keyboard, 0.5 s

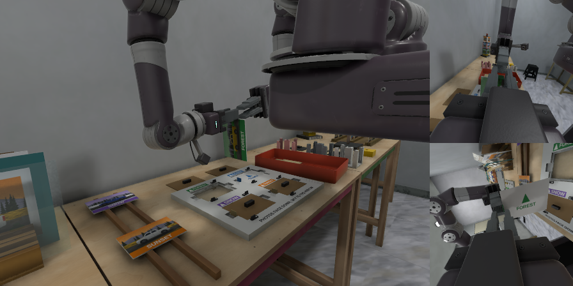R 82 46 665, -69 26 -67, 19 97 17, 15. L 42 49 629, 70 -12 70, 71 2 -70, 18. Base. Camera 300, -1 20 98, 100 3 0

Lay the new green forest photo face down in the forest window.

R> a15 f5 s14 L> d2 r3 i4 e2 l6 x8
